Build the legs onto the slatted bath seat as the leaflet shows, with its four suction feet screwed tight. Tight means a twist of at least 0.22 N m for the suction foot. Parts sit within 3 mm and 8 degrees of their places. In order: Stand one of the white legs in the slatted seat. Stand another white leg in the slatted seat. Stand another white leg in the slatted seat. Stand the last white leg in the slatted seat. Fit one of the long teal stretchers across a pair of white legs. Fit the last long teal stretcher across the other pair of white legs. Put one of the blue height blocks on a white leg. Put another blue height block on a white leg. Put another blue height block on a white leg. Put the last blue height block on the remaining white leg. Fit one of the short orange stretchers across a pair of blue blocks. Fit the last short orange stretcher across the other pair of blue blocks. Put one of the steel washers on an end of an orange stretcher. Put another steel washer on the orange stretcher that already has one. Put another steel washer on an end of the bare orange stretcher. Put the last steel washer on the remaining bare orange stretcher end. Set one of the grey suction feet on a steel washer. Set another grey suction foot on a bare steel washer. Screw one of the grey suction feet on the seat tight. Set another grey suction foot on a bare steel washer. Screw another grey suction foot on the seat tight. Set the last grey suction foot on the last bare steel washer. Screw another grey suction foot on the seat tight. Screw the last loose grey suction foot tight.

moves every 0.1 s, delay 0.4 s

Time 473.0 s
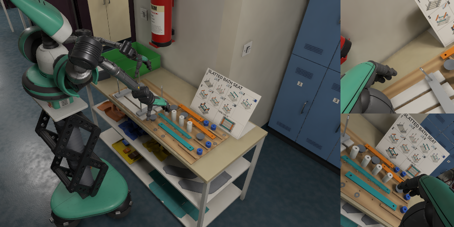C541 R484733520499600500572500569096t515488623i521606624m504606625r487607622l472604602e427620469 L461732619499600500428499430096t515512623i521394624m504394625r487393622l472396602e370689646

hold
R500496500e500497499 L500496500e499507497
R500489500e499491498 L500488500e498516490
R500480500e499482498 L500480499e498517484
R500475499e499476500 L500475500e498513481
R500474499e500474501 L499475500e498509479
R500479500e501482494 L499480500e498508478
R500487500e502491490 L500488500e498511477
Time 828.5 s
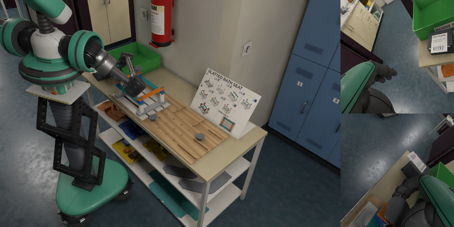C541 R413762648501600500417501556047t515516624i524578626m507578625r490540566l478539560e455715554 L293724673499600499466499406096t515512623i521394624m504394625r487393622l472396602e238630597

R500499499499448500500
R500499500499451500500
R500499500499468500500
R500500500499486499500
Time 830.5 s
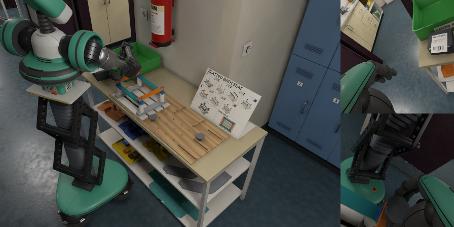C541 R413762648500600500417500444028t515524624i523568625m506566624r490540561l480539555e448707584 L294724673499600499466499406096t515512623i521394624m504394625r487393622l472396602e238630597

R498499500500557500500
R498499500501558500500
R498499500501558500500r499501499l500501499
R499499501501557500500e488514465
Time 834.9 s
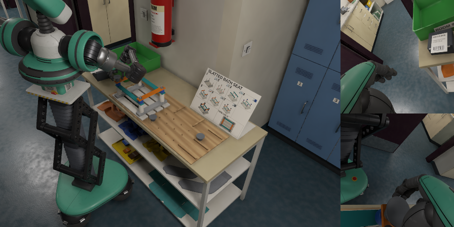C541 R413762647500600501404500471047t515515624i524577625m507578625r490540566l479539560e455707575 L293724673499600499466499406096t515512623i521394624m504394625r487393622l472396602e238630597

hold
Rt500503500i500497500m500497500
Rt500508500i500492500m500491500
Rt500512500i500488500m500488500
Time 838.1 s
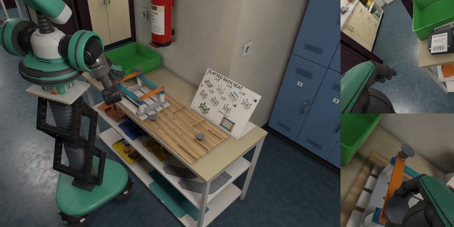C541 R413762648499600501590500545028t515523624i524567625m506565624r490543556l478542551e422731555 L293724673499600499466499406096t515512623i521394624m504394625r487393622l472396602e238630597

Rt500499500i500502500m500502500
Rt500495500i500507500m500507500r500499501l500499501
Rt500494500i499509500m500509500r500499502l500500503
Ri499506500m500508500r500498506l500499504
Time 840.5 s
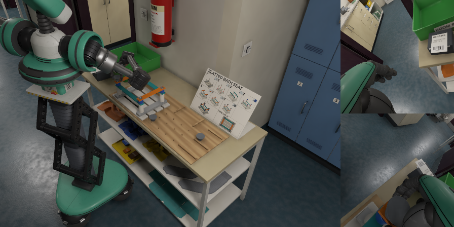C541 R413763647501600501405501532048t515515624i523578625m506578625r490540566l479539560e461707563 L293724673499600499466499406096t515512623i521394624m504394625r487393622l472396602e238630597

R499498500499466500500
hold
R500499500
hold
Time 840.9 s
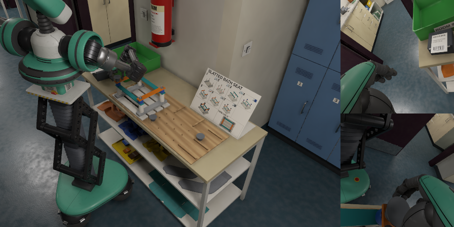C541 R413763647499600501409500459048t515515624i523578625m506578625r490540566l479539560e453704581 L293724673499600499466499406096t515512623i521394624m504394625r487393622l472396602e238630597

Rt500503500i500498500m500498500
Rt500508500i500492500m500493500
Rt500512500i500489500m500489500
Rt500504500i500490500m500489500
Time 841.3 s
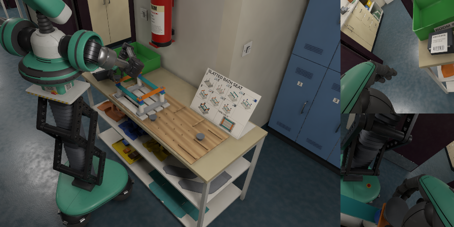C541 R413762647500600501414500448048t515515624i523578625m506578625r490540566l479539560e452704584 L293724673499600499466499406096t515512623i521394624m504394625r487393622l472396602e238630597

Rt500503499i500503500m500502500
Rt500510497i500501499m500503499r500500497l500500498
Rt501516497i499498499m500501499
Rt501517497i499495499m500496499r500500497l501500497
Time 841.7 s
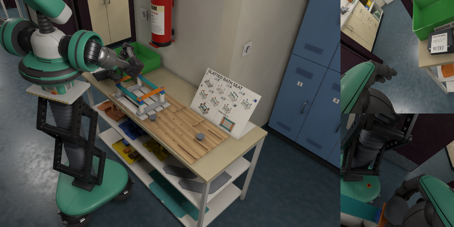C541 R413762648500600500414500448033t515521625i524569625m506568625r490540566l479539560e452704584 L293724673499600499466499406096t515512623i521394624m504394625r487393622l472396602e238630597

Rt501516496m500496499r500500497
Rt501518496i499492499m500494499r500500497l501501497
R497499498500503500500i499491499r500500497
R497499499501522500500r500500497l500500498
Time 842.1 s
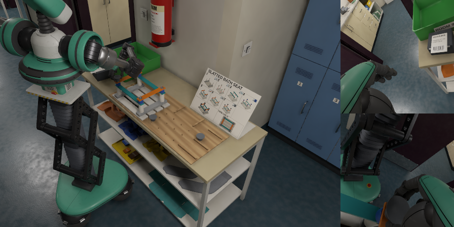C541 R413763648500600500414500448031t515523624i523570625m506570624r490540563l479539558e452704584 L294724673499600499466499406096t515512623i521394624m504394625r487393622l472396602e238630597

R497499499501543500500t502518496l500500498
R498499499500556500500r500501497l500500498
R498499500500559500500l500501498
R498499500501559499500
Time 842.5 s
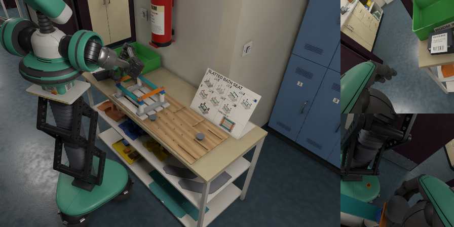C541 R413763648500600500409500458028t515524624i523569625m506567624r490540560l479540554e453704582 L293724673499600499466499406096t515512623i521394624m504394625r487393622l472396602e238630597

R498499501501559499500
R498499501501558500500r499501499l500501499
R498499501501556501500e490518466
R498499501501557500500
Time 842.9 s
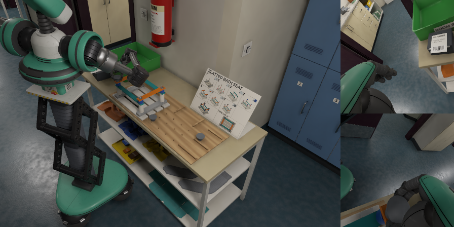C541 R413763647500600500406500535028t515524624i523569625m506567624r490541557l479541552e460707563 L294724673499600499466499406096t515512623i521394624m504394625r487393622l472396602e238630597

R499499501500558499500e464534479
R499499502500559499500
R500499502500559499500
R501499502500560499500
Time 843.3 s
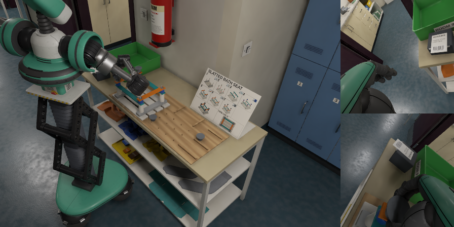C541 R413762647499600500451500587028t515524624i523569625m506567624r490542556l478542551e460710551 L293724673499600499466499406096t515512623i521394624m504394625r487393622l472396602e238630597

R501499501500560499500
R501499501500560498500e444518527
R501499501499557498500t501514497i499493499m500496499r500501500e453509534
R501499500499538499500t500505499i500497499m500498499
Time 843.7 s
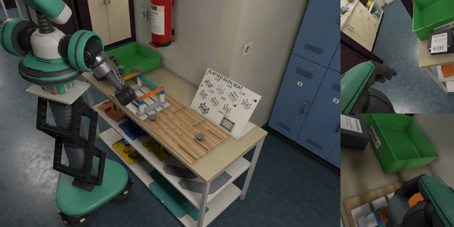C541 R413762647499600500539500592028t515525624i523569625m506567624r490542556l478542551e438727547 L293724673499600500466499406096t515512623i521394624m504394625r487393622l472396602e238630597

R502498500499517500500t500499500i499500500m500501500r500499500
Rt500499500i500501500m500501500r500499500
Rt500499500i500502500m500502500
Rt500499500i500502500m500503500
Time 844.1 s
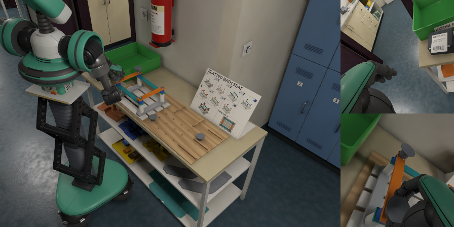C541 R413762648500600501591500542029t515524624i523570625m506568624r490542556l478542551e419732557 L293724673499600499466499406096t515512623i521394624m504394625r487393622l472396602e238630597

Rt499497500i500505500m500506500r500500501l500500501
Rt499495500i500506500m500507501r500499502l500499504
R500500500t499494500m500506501r500499506l500499503
Rt500497500l501498505
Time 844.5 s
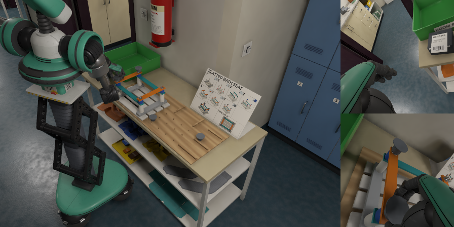C541 R413762648499600500592501539035t516521624i523571625m506569624r490541556l478542551e418732558 L293724673499600499466499406096t515512623i521394624m504394625r487393622l472396602e238630597

R500500500500497500500l500500503
R500500500500479500500t500501500m500501500r500500502l500500503
R500500500500458500500r500500502l500500502
R501500499500445500500r500500502e555487472
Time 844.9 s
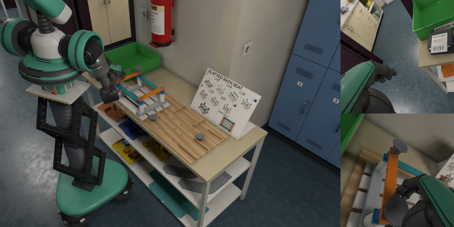C541 R413762648499600500592501539047t515515624i523577625m506577625r490540560l478541554e418732558 L293724673499600499466499406096t515512623i521394624m504394625r487393622l472396602e238630597

R500500499501442500500r500500502
R500500500501441501500r500500502l501500501
R499500500500441501500
R500499500500442501500
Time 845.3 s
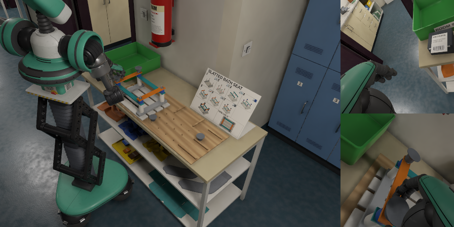C541 R413762648500600499563500577047t515516624i523578625m506578625r490540564l478540558e431729551 L293724673499600499466499406096t515512623i521394624m504394625r487393622l472396602e238630597

R500499500500442502500l500499501
R501499500500443502500
R501498500500444502500
R501499500500443502500
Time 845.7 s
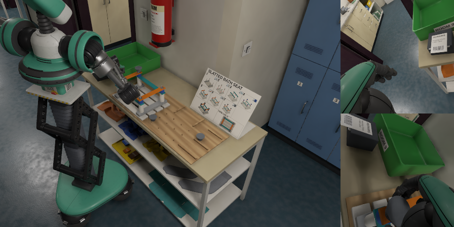C541 R412763647502600500486501599047t515516624i523578625m506578625r490540566l479540559e452718547 L293724673499600499466499406096t515512623i521394624m504394625r487393622l472396602e238630597

R500499500500442502500
R499499500500441502500
R499498500500441501500
R499499500500441501500
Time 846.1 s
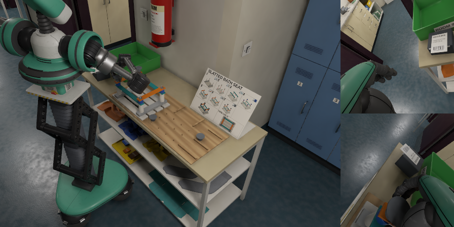C541 R412763647501600500426501567047t515516624i523578625m506578625r490540566l479539560e461709554 L293724673499600499466499406096t515512623i521394624m504394625r487393622l472396602e238630597

R500499500499443500500
R500499500499460500500
R500498500499481500500
hold
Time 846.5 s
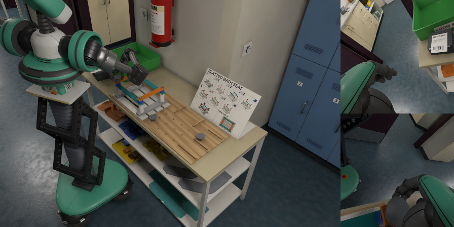C541 R412763647500600502402500481047t515516624i523578625m506578625r490540566l479539560e456706575 L293724673499600499466499406096t515512623i521394624m504394625r487393622l472396602e238630597

hold
Rt500502500i500499500m500499500
Rt500507500i500493500m500493500
Rt500512500i500488500m500488500
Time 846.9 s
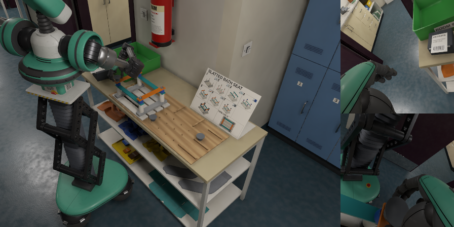C541 R412762648499600501415500448047t515516624i523578625m506578625r490540566l479539560e452704584 L293724673499600499466499406096t515512623i521394624m504394625r487393622l472396602e238630597

Rt499500500i500492500m500492500
Rt500503500i500502500m500502500l500500499
Rt501510498i500501499m500503499r500500497l501500498
Rt501519496i499497499m500498498l501500497
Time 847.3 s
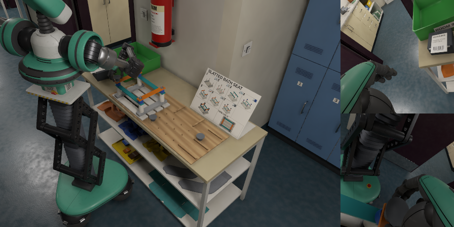C541 R413762647500600501415500448040t515518624i523574625m506574625r490540566l479539560e452704584 L293724673499600499466499406096t515512623i521394624m504394625r487393622l472396602e238630597

Rt501519496i499495499m500495498r500500497
Rt501520495i499492498m500492498r500500497l501500497
Rr500500497
R497499498500502500500i500492499r500500497l501500498
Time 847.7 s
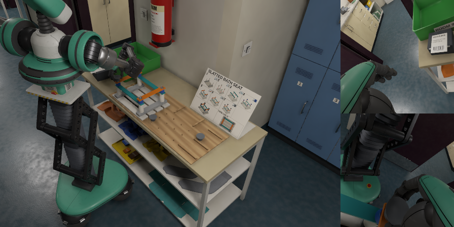C541 R413762647500600501415500448035t515520624i524571625m506571625r490540564l479539559e452704584 L293724673499600499466499406096t515512623i521394624m504394625r487393622l472396602e238630597

R497499499500518500500r500500497l500500498
R497499499501539500500l500500498
R497499499501554499500r500501498l500501498
R498499499501558500500
